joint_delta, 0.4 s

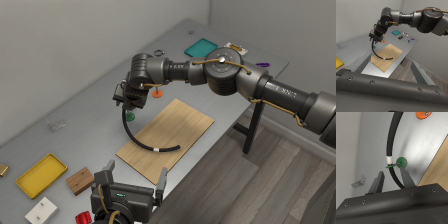R joints 91 9 -110 39 -55 -5 8, 803 -227 897, 50 -9 -86, -79 -46 -41, 44. L joints 71 37 -43 135 -65 -16 -69, 476 45 1135, 40 -83 -39, -90 -43 -1, 110. Torso joints 709. Camera 220 241 1688, 41 -51 -76, -81 -59 -4

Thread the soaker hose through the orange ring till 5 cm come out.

R499517507519512477518500 L501499499500500499501500
